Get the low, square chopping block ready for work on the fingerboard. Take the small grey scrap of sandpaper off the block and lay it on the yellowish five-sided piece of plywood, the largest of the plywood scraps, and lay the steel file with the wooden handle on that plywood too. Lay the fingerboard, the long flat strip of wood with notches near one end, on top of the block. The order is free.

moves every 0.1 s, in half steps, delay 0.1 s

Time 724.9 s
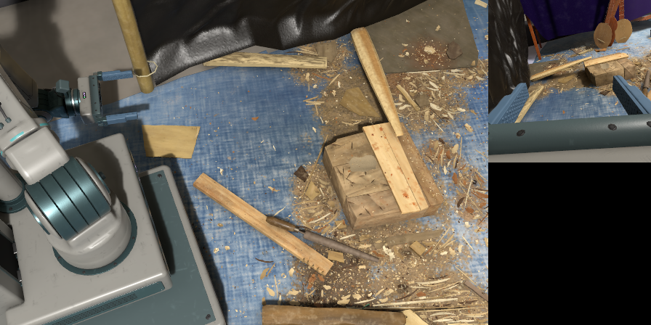C560 R426757452598507519518512402110e363667421

hold
R514504499499500502500
R535512496499500504495
R563522492498500506500
R587528489496500507492
R601532488496500510500
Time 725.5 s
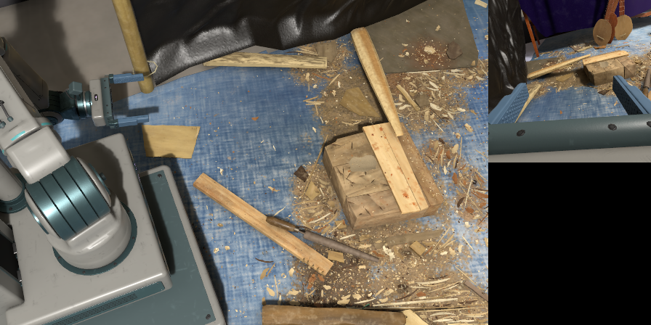C560 R434760451598510518517511402102e365667424

R605536486495500512497
R605536486495500512500
R607536487495500512497
R606534489495500512500
R605534486495498512497
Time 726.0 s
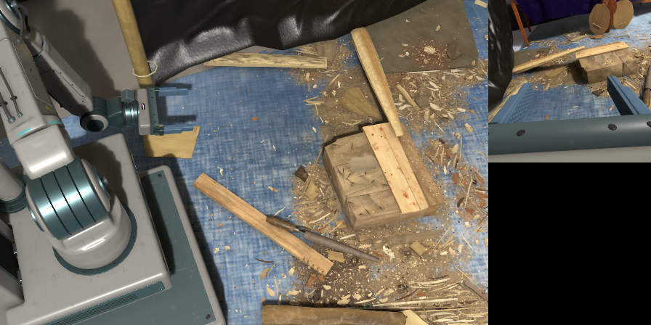C560 R462769448596520518516509402096e377672432

R605536486496498510500
R605536486496500510497e559538530
R606536489495500512500e566536528
R604534487495498512496
R604534487495498512500
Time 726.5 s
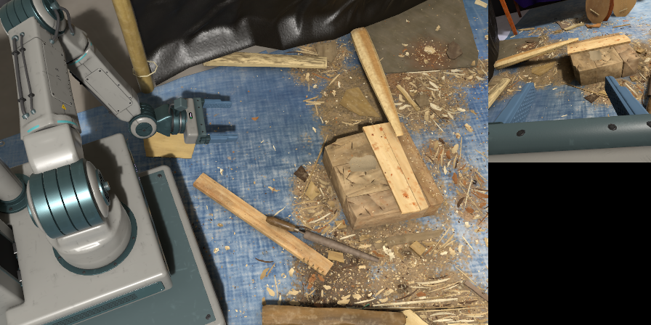C560 R489778444594530517516506401086e392681441

R604536487496500510497
R606534489496500510500
R607534487495498512497
R607534487495498512500e602524505
R604536487496498510497e599526499
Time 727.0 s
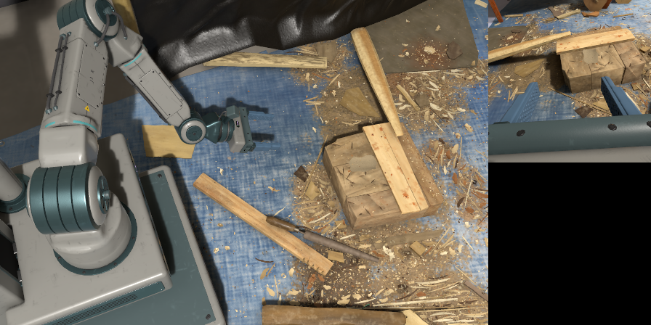C560 R516787441591539516516504401080e416688445

R604534487496498510500e599522493
R605534486496498510497
R607534487496500510500
R604534487495500512497
R601530488498498511500e596516470
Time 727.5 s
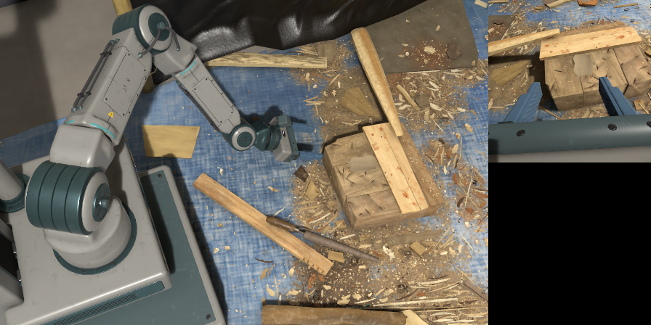C560 R543796437587547515516501401071e442695443

R597530486496498510500
R581526489498498509500
R559516493498498506500
R532510496
hold
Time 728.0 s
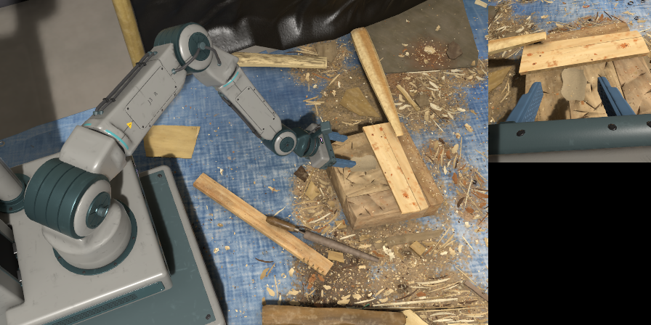C560 R564803434583555515518500402071e464699435

R502500501
hold
R500500500500500500497
R507510501500502500500
R521524503502504501500
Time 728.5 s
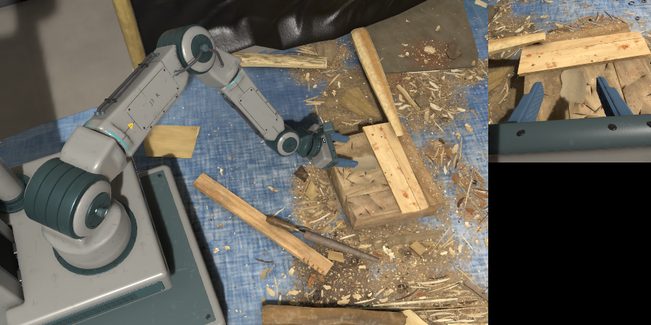C560 R565803435583555515518500402068e465699435

R536540502500506500500
R547550501500508500496
R543556503499508502500e509580481
R533550502e506572481
R520542502500502500500
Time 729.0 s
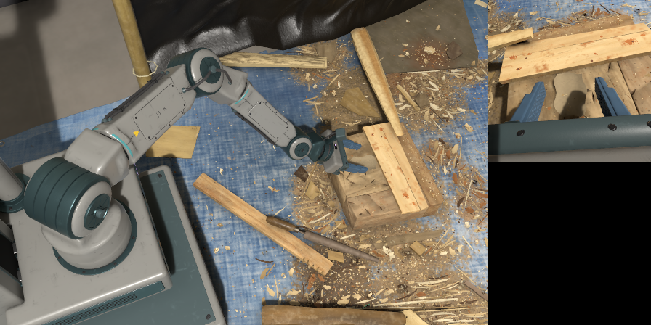C560 R574815435583555510512500401064e468713431

R513532501
R507520501
R503508503500500500497
R500500500500500500497
R500500500500500500476
